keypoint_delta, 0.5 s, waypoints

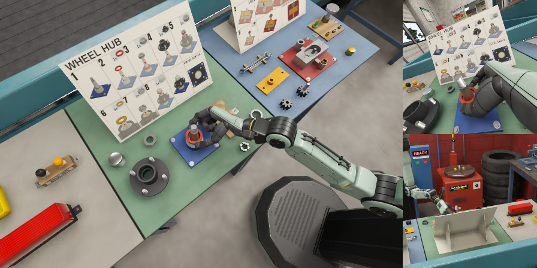R -10 636 271, -76 57 -30, -36 1 93, 31, tips 20 21 149, 19 88 150, 8 53 76, -14 51 67. Camera 709, 1 92 39, 100 -1 0

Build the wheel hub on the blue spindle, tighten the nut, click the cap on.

R501524499501500497498501506t500498500i500501500m500500500r500500500
